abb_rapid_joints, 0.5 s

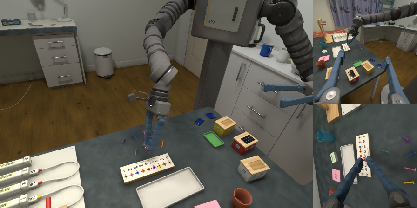R joints 71 1 -80 43 -144 65 -115, 781 9 80, 50 13 -85, -47 -79 -40, 11. L joints -15 40 28 111 -90 90 -102, 423 326 222, 43 -88 -20, -90 -41 -14, 124. Camera 1161 230 578, -71 -39 -59, -51 86 6
T_ROB_R: MoveAbsJ [71.3,1.4,-79.5,43.1,-144.0,65.0,-115.2], vmax, fine, tool0;
T_ROB_R: g_MoveTo 10.6;
T_ROB_L: MoveAbsJ [-14.6,40.0,27.6,110.9,-89.9,90.4,-101.9], vmax, fine, tool0;
T_ROB_L: g_MoveTo 124.0;

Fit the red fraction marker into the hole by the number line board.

T_ROB_R: MoveAbsJ [71.8,-4.6,-89.5,34.6,-144.6,51.2,-136.7], vmax, fine, tool0;
T_ROB_R: g_MoveTo 8.2;
